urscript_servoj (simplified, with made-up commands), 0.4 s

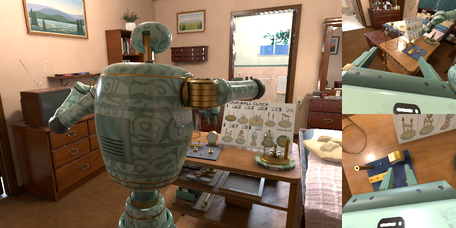R joints 96 23 -99 100 -144 87 51, 546 -55 170, 43 5 -90, 13 -99 1, 30. L joints -38 35 78 123 -78 91 -85, 277 454 331, 77 -59 -26, -63 -77 -11, 110. Torso joints 319. Base. Camera -656 -623 537, 79 57 -23, 58 -82 -2
right: servoj([1.6804, 0.4000, -1.7312, 1.7540, -2.5203, 1.5266, 0.8869])
right: rq_move(184)
left: servoj([-0.6610, 0.6065, 1.3683, 2.1419, -1.3689, 1.5811, -1.4836])
left: rq_move(0)
set_torso([0.319])
set_base([0.000, 0.000, 0.0000])

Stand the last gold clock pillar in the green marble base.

right: servoj([1.6356, 0.1026, -1.7204, 1.5292, -2.5243, 1.5107, 0.8704])
left: servoj([-0.6607, 0.6060, 1.3682, 2.1417, -1.3683, 1.5817, -1.4845])
